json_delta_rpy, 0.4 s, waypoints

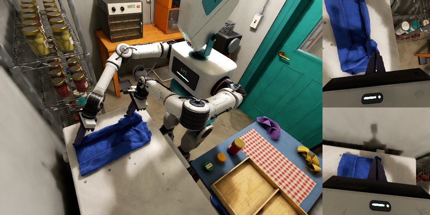R 731 -78 911, 56 12 -82, 2 -99 -13, 3. L 434 -77 974, 30 -25 -92, -7 -97 24, 4. Base. Camera 634 464 1646, -42 -53 -73, -83 54 9

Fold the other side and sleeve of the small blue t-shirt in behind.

{"right": {"position": {"x": 0.8, "y": 19.0, "z": -1.3}, "rotation": {"roll": -3.8, "pitch": -1.3, "yaw": -0.2}, "grip": 0.05}, "left": {"position": {"x": -0.7, "y": 43.3, "z": -4.6}, "rotation": {"roll": -3.4, "pitch": 4.0, "yaw": 15.0}, "grip": 0.05}, "base": {"forward": -0.1, "left": 0.0, "turn_left": 0.0}}
